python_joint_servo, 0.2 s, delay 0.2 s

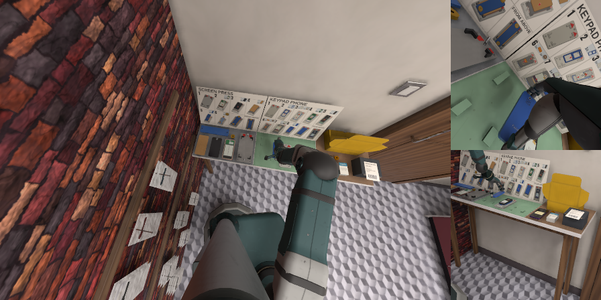R joints -66 77 84 -22 -15, 307 562 62, 18 1 -98, 22 98 5, 96, tips 15 -15 122, 21 109 123, 4 109 124. Torso joints 882. Base. Head 85 69. Camera -57 229 988, 3 36 -93, 100 -8 0
arm.servo_j([-1.146, 1.340, 1.473, -0.383, -0.260])
arm.gripper.move(0.096)
arm.move_thumb(0.015, -0.015, 0.122)
arm.move_index(0.021, 0.109, 0.123)
arm.move_middle(0.004, 0.109, 0.124)
torso.move(0.882)
base.move(0.000, 0.000, 0.000)
head.move(1.488, 1.200)

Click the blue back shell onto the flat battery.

arm.servo_j([-1.148, 1.338, 1.475, -0.384, -0.258])
arm.gripper.move(0.094)
arm.move_thumb(0.015, -0.011, 0.123)
arm.move_index(0.021, 0.107, 0.124)
arm.move_middle(0.004, 0.108, 0.124)
base.move(0.069, 0.000, 0.000)
head.move(1.486, 1.200)
